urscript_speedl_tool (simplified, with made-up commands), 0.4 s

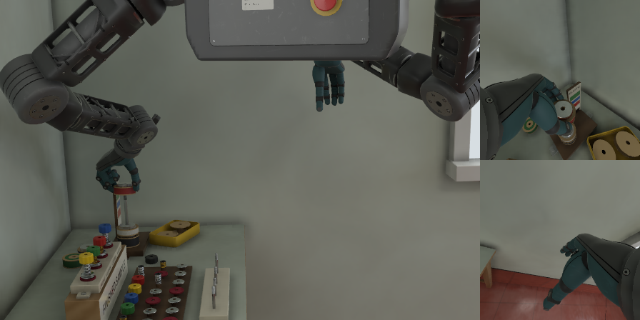R 200 224 1632, 0 100 0, 33 0 94, 96, tips 15 -12 123, 21 106 124, 4 106 125, -13 107 122. L -307 421 1645, 14 92 37, 94 0 -35, 48, tips 17 -14 124, 24 -77 125, 6 -77 125, -10 -43 56. Base. Camera 591, -1 21 98, 100 3 0

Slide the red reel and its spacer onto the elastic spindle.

right: speedl(in_tool([0.000, 0.000, 0.000, 0.00, 0.00, 0.00]), a=5)
right: rq_move(0)
right: set_thumb([0.000, 0.000, 0.000])
right: set_index([0.000, 0.000, 0.000])
right: set_middle([0.000, 0.000, 0.000])
right: set_ring([0.000, 0.000, 0.000])
left: speedl(in_tool([0.013, 0.000, -0.029, 0.00, 0.00, 0.00]), a=5)
left: rq_move(165)
left: set_thumb([0.000, 0.000, 0.000])
left: set_index([0.000, 0.000, 0.000])
left: set_middle([0.000, 0.000, 0.000])
left: set_ring([0.000, 0.000, 0.000])
set_base([0.000, 0.000, 0.000])
